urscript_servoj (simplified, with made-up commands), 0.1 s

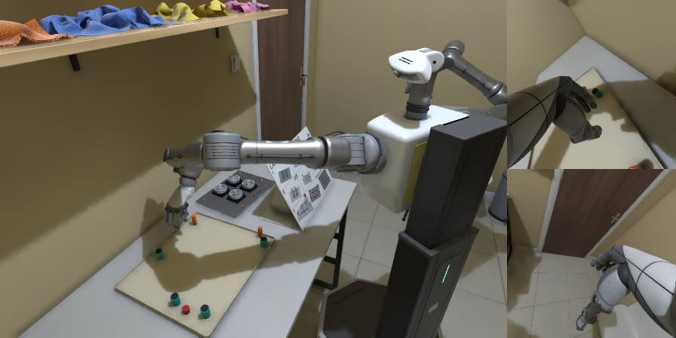R joints -14 85 51 128 90 -91 31, 427 -522 362, 0 0 -100, 100 0 0, 104, tips 9 -10 133, 25 112 135, 7 113 135, -11 113 131. L joints 59 99 -85 83 -104 85 -54, 409 717 90, 0 -1 -100, 56 -83 1, 36, tips 14 -24 134, 26 -76 135, 7 -76 135, -11 -43 72. Torso joints 666. Base. Camera -539 856 819, 78 -38 -49, -46 -89 -5
right: servoj([-0.2495, 1.4756, 0.8953, 2.2306, 1.5725, -1.5865, 0.5342])
right: rq_move(0)
right: set_thumb([0.009, -0.010, 0.133])
right: set_index([0.025, 0.112, 0.135])
right: set_middle([0.007, 0.113, 0.135])
right: set_ring([-0.011, 0.113, 0.131])
left: servoj([1.0330, 1.7292, -1.4794, 1.4405, -1.8217, 1.4820, -0.9504])
left: rq_move(168)
left: set_thumb([0.014, -0.024, 0.134])
left: set_index([0.026, -0.076, 0.135])
left: set_middle([0.007, -0.076, 0.135])
left: set_ring([-0.011, -0.043, 0.072])
set_torso([0.666])
set_base([0.000, 0.000, 0.0000])

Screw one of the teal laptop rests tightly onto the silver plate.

right: servoj([-0.2494, 1.4767, 0.8938, 2.2305, 1.5718, -1.5858, 0.5346])
left: servoj([0.9834, 1.7245, -1.4894, 1.2791, -1.7595, 1.4664, -0.9870])
left: set_thumb([0.015, -0.025, 0.134])
left: set_middle([0.007, -0.077, 0.135])
set_base([0.000, 0.000, -0.0002])
